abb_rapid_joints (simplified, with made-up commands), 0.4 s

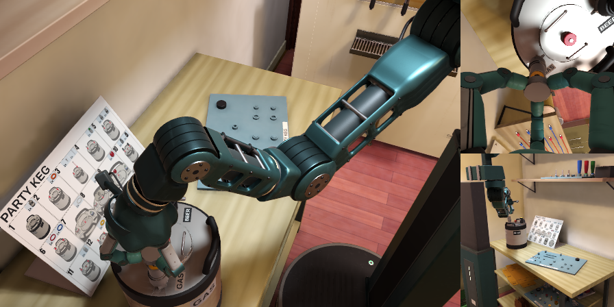R joints -44 53 82 -11 -96 -169, 505 382 1120, 0 0 -100, -88 -47 0, 29, tips 0 -23 135, 20 11 135, -20 11 135. Torso joints 730. Base. Camera 321 665 1705, 14 -67 -73, -98 -20 0
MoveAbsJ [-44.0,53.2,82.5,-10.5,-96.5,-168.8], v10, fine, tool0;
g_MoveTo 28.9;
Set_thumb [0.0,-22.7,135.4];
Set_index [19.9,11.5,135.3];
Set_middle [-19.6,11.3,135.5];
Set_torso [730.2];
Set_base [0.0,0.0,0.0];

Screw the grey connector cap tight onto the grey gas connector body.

MoveAbsJ [-44.2,49.8,82.5,-10.8,-92.9,-168.2], v80, fine, tool0;
g_MoveTo 14.1;
Set_thumb [0.0,-15.7,132.0];
Set_index [8.9,2.5,127.4];
Set_middle [-9.6,3.3,128.5];
Set_base [0.1,0.0,0.0];
